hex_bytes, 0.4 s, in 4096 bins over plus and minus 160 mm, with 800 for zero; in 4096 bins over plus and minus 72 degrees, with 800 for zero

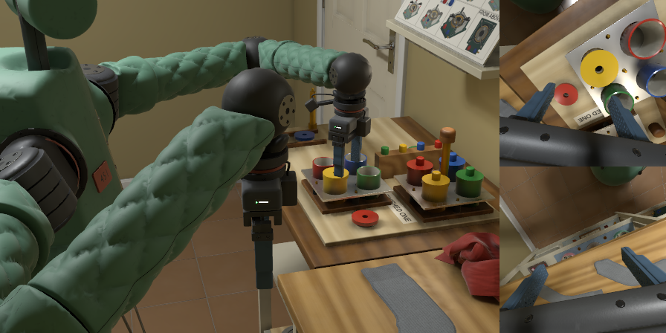R 1 478 755, 0 100 0, -1 0 100, 110. L 196 631 1355, -1 100 0, 52 1 85, 79. Base. Camera 1603, -1 42 91, 100 4 0

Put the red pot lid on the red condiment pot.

7FC7FC80380080080000057A6D29EA8027FA88E470800800800
